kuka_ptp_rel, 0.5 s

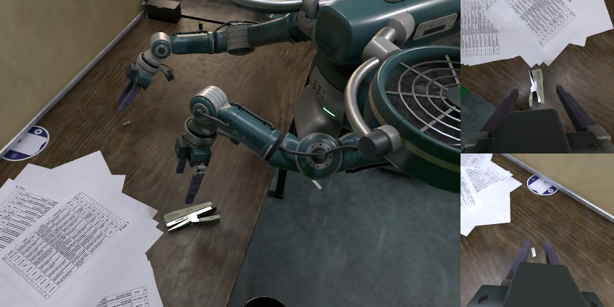R joints 41 47 -18 54 53 -53 -9, 503 -467 80, 64 -9 -76, -14 -99 0, 30. L joints 74 -12 -59 54 43 -94 47, 449 -48 149, 29 -4 -96, -12 -99 0, 80. Torso joints 501. Camera 576 462 834, -28 -60 -75, -90 43 0

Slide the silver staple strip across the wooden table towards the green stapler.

R: PTP_REL {A1 0.40, A2 0.56, A3 -0.03, A4 0.96, A5 0.00, A6 -1.08, A7 0.60}
L: PTP_REL {A1 1.08, A2 -0.11, A3 0.34, A4 -0.16, A5 0.61, A6 -0.75, A7 -0.10}
SET_torso({t1 -46.0})
